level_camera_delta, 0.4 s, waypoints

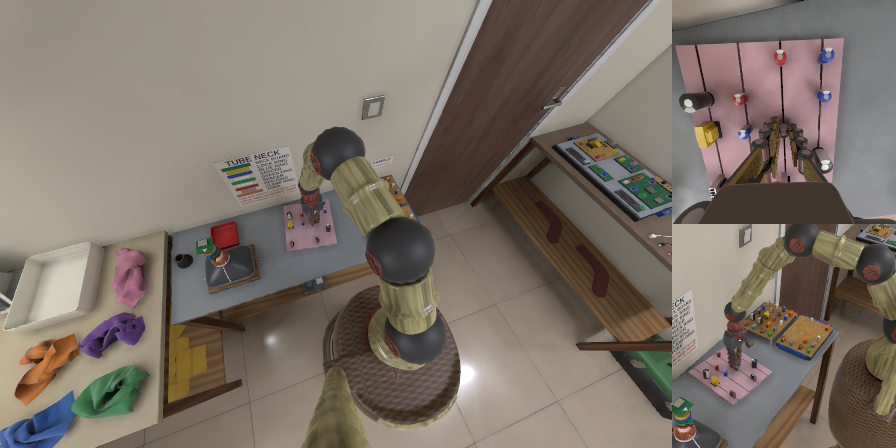R -102 962 550, 0 100 0, 98 0 18, 14. Camera 1001, 0 88 48, 100 0 0

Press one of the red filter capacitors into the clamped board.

R510450500500501500486
